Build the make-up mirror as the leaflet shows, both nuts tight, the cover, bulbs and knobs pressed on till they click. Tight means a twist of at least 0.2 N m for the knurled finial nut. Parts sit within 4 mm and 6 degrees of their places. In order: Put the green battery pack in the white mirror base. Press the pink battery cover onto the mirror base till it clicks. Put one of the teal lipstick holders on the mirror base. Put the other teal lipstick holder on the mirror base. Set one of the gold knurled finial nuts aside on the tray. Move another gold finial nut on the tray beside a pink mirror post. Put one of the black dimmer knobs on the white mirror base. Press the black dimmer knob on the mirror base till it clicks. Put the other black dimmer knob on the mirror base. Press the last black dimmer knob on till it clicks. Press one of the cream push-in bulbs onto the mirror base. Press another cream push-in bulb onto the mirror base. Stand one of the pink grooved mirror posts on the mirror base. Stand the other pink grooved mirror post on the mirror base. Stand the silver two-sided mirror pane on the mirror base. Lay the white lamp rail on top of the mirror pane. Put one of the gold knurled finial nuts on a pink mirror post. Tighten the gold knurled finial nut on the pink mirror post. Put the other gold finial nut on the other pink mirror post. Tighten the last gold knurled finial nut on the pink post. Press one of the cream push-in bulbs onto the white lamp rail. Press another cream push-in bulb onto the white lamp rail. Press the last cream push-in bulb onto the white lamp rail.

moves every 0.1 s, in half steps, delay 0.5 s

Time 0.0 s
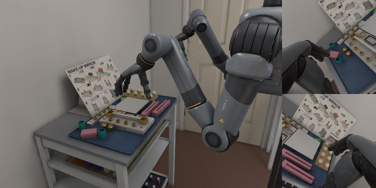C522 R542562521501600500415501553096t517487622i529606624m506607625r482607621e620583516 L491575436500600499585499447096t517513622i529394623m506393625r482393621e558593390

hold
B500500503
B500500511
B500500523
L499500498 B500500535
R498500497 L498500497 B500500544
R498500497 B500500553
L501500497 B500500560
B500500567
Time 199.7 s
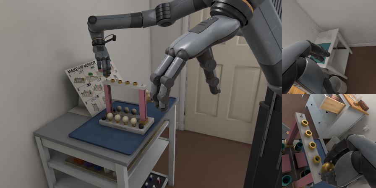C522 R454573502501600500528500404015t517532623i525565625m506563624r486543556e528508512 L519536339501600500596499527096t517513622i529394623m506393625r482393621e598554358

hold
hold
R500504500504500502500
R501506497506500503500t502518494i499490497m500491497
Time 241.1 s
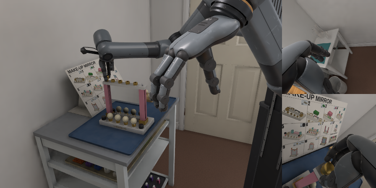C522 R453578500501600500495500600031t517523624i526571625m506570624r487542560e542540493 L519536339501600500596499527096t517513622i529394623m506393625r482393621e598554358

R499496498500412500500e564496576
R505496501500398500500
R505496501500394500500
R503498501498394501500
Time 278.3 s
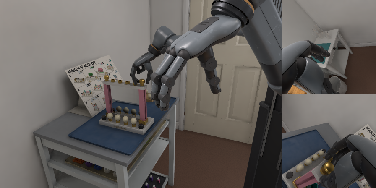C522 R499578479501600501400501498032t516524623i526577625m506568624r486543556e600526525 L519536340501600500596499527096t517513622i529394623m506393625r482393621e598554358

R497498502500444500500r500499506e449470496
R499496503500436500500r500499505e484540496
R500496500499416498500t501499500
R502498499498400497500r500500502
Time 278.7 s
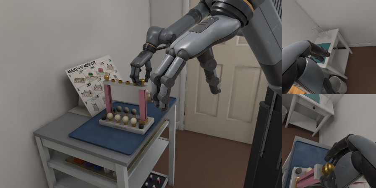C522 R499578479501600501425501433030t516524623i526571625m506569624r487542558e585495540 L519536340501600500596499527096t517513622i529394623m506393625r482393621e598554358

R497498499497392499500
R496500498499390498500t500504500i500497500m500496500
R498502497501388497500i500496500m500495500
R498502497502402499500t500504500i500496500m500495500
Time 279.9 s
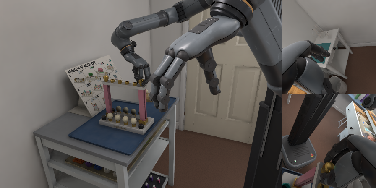C522 R498578479501600500577499436021t518528624i525566625m506565624r487540567e551506530 L519536339501600500596499527096t517513622i529394623m506393625r482393621e598554358

R502500503501604502500t503522492i499487496m500488495r500500497
R498500501501598502500t503520493i499489497m500490496r500500497
R497500499499584503500t502518494i499490497m500491497
R499500498499568503500t502517494i499491497m500492497r500501498
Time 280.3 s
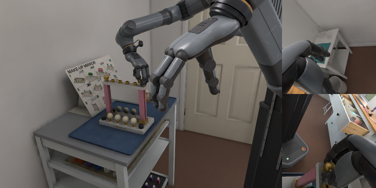C522 R498578479501600500537500407016t517531622i525565624m506564624r487540563e563500536 L519536339501600500596499527096t517513622i529394623m506393625r482393621e598554358

R502500499498560501500t502515496i499492498m500493498r500501498e549520504
R502500499498562501500t501513496i499493498m500494498
R501498502500574500500t501512497i500494498r500501499
R501498502501582502500t501510497m500495498
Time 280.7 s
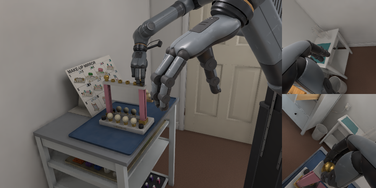C522 R499578480502600501469502405016t517531623i525564624m506563624r487540560e572489540 L519536340501600500596499527096t517513622i529394623m506393625r482393621e598554358

R500500500501592502500i500495498r500501499
R497500499503604501500i500495499
R496500498502610499500t502512497i500494499
R496502498500612500500t502515496i499493499m500494498e487612399
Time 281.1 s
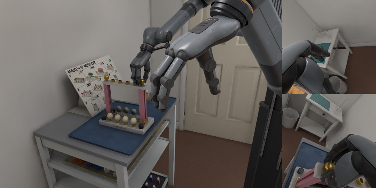C522 R499578479502600500422501437017t517530623i525564624m506563624r487541557e589500539 L519536339501600500596499527096t517513622i529394623m506393625r482393621e598554358

R496502500503610501500i499493498
R497500502503610501500m500493498
R497500499502582499500t501507498i500497499m500497499
R496500498502536499500t501500500i500501500m500501500
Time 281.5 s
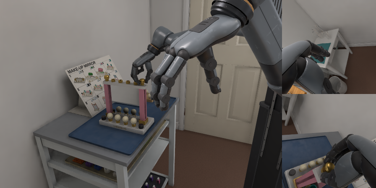C522 R499578480501600500400501495017t517530623i525564624m506562624r486542556e601524526 L519536340501600500596499527096t517513622i529394623m506393625r482393621e598554358

R498500501502508499500t500499500i500502500
Rt501499500i500503501m500502500
Rt501498500i500504501m500502500
Rt501497500i501506501m500503500
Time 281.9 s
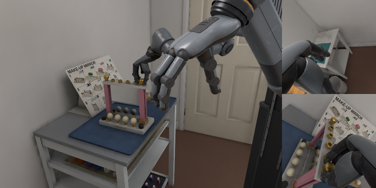C522 R498578479500600500436500577017t517530623i525564624m506563624r486542556e593548499 L519536339501600500596499527096t517513622i529394623m506393625r482393621e598554358

Rt500495500i501509500m500506500r500499504
Rt499497500i501510500r500499505
Ri501511501m500503500r500499505
R498500501i501511501r500499506
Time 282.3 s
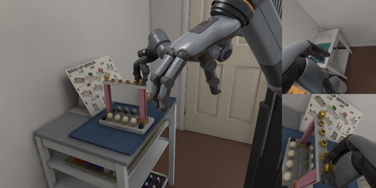C522 R498578479500600500443500582020t517528623i525563624m506564625r486542556e592549497 L519536339501600500596499527096t517513622i529394623m506393625r482393621e598554358

Rr500499505
Ri501510501r500499504
Ri501510502
Ri501511502r500500501
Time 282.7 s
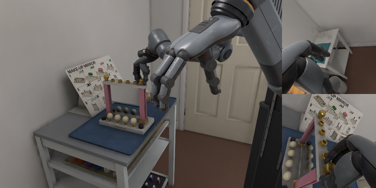C522 R498578479500600501443500582028t517523623i525566623m506571625r487541560e592549497 L519536339501600500596499527096t517513622i529394623m506393625r482393621e598554358

hold
R496502500499470498500i501511502e511480535
R496500498499424498500
R497500499499396498500
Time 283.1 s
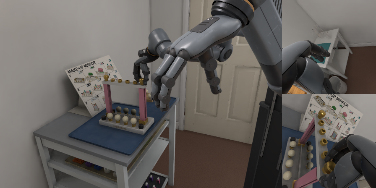C522 R498577479500600501443500582030t517523623i525568623m506571625r487540566e592549497 L519536339501600500596499527096t517513622i529394623m506393625r482393621e598554358

R500500500499388498500e537408606
R500500500499386498500i500503500
R502502499497386499500i500495499
R502502499497394499500i499492499e464366593
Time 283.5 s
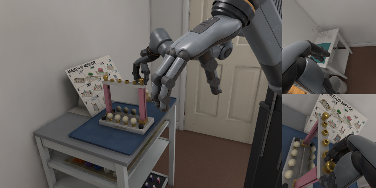C522 R498577478501600500430500571031t517523623i526570625m506571625r487540567e593547500 L519536339501600500596499527096t517513622i529394623m506393625r482393621e598554358

R500500500498408501500m500503501
R498502501497416499500
R498502501497424499500i500498500
R498498501497432499500m500499500e417402512
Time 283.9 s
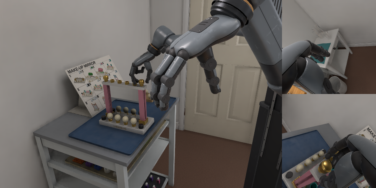C522 R498577479502600501400502495034t517523623i526579626m506569624r487540567e599529523 L519536340501600500596499527096t517513622i529394623m506393625r482393621e598554358

R499498503500436500500m500499500e446462499
R499496503500430500500e468528493
R500498500499414498500e468562489
R501498497496400498500
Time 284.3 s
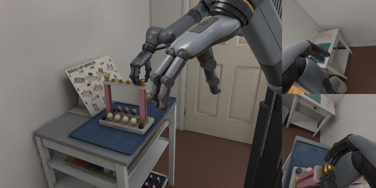C522 R499578479501600501426502432032t517523623i526571625m506571625r487540567e587499539 L519536340501600500596499527096t517513622i529394623m506393625r482393621e598554358

R498498497496392498500
R496500498499388498500t500503500i500495500m500496500
R498502497499386498500t500504500i499494500m500495500
R501502497499400498500t500504500i499494500m500495500
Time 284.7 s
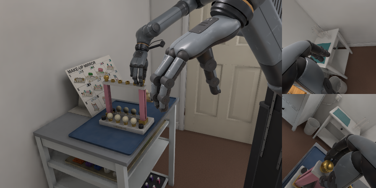C522 R498578480501600502470502405031t517523623i526570625m506570625r487540567e574490540 L519536339501600500596499527096t517513622i529394623m506393625r482393621e598554358

R499500498500444500500t500504500i500501500m500496500
Rm500500499
R501500502t499503499i500496499m500496498
R501500502500514500500t500512496i499489497m500492497r500500498
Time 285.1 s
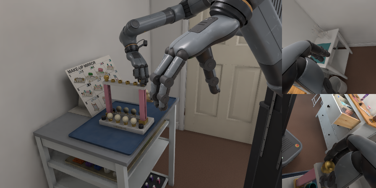C522 R498578480500600500550500413028t517524623i525568625m506568625r487540567e561502535 L519536340501600500596499527096t517513622i529394623m506393625r482393621e598554358

R500500500500556500500t501518494i499486496m500489496r500500497
R500500500500594500500t501516495i499490497m500491497
R501498502500608500500t502518494i499489497m500490496r500500497
R502498503500610500500t503520493i499488496m500489496r500500497e576446534
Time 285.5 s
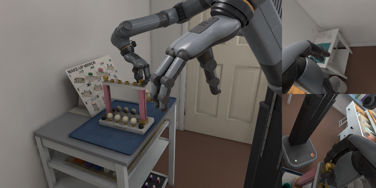C522 R498578479501600500577500436021t518529623i525567625m506566625r487540567e551507530 L519536339501600500596499527096t517513622i529394623m506393625r482393621e598554358

R501500502500606500500t503522492r500500497
R498500501501600502500t503521493r500500497
R498500501501588502500t503518494i499490497m500491497r500500497
R499498498498574501500t503516495i499491497m500492497e542476508
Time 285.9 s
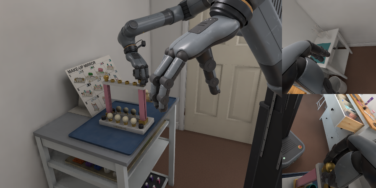C522 R498578479501600501537500407016t517531622i525563624m506564624r487540564e559504534 L519536339501600500596499527096t517513622i529394623m506393625r482393621e598554358

R499498498498568501500t502513496i499492498m500493498r500501498e563538500
R500498500499572503500t502511497i499493498m500494498
R501498502501580502500t502510497i499494498m500495498r500501499
R500498500501588502500t501509497r500501499
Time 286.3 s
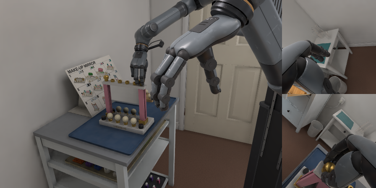C522 R499578480502600502460502408016t517531623i525563624m506564624r487540560e573492540 L519536339501600500596499527096t517513622i529394623m506393625r482393621e598554358

R497500499503598501500i500495498m500496498r500501499
R496500498503606501500t501510497r500501499
R496500498503610501500t503516496i499494499m500494498
R496502500503612501500t504521493i499492498m500493497e472602398
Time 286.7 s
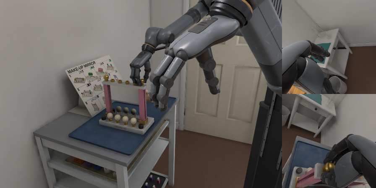C522 R499578480502600500418502443017t517530623i525563624m506564624r487541558e587498539 L519536340501600500596499527096t517513622i529394623m506393625r482393621e598554358

R495500503502612499500t504522493i499490497m500491497
R497500502502600499500t502514496i499493498m500494498
R497498499502558499500t500504499i500498499m500498499
R499498498503518498500t500499500i500501500m500501500
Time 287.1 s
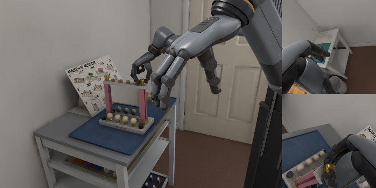C522 R498578479501600500404501526017t517529623i525562624m506564624r486542556e601535516 L519536339501600500596499527096t517513622i529394623m506393625r482393621e598554358

Rt500499500i500502500m500502500
R499498503500500500500t500498500i500503500m500502500
R499500503500500500500t500498500i500504500m500502500
R500500500t501497500i501506501m500503500
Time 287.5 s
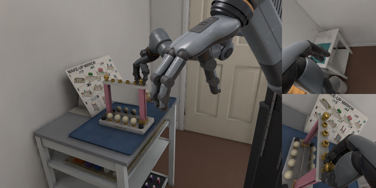C522 R498578479500600499440501580017t517530623i525562624m506564624r486543556e593548499 L519536339501600500596499527096t517513622i529394623m506393625r482393621e598554358

Ri501506501m500503500
Rt500499500i501506501
Ri501506501
Ri501507501
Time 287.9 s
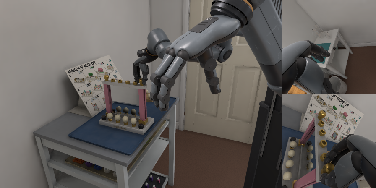C522 R498577479501600500443500582021t517527623i525563624m506566624r486543556e591549497 L519536340501600500596499527096t517513622i529394623m506393625r482393621e598554358

hold
Ri501507501
Ri501507501
Ri501507501
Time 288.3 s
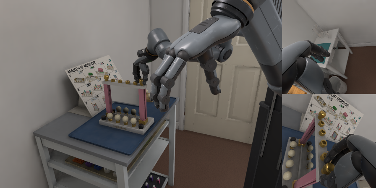C522 R498577479501600501442500582026t517525623i525565624m506569624r486543556e591549497 L519536339501600500596499527096t517513622i529394623m506393625r482393621e598554358

R498502501500490500500i501508501
R499502498499448498500e528468555
R500500496499408498500
R502500496497390499500
R503502501497388499500e534400608
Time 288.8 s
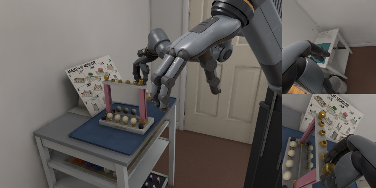C522 R498577479501600501442500582027t517525623i525567624m506569624r486543556e591549497 L519536339501600500596499527096t517513622i529394623m506393625r482393621e598554358

R501500502498388501500i500501501
R499500498498390501500i500497500r500500501
R499500498497400499500i500495499
R500500500497412499500m500502501
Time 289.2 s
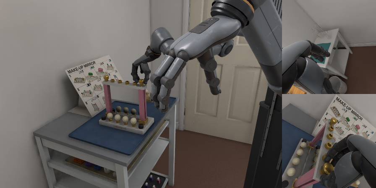C522 R498577478502600501417501556028t517525623i526569624m506569624r486543556e596543507 L519536339501600500596499527096t517513622i529394623m506393625r482393621e598554358

R500500500497420499500m500503501
R498498501497428499500t500499500i500500501r500498504e409376526
R497498502498434501500i500501500r500499505e429434505
R497498502498434501500r500499505e456496496
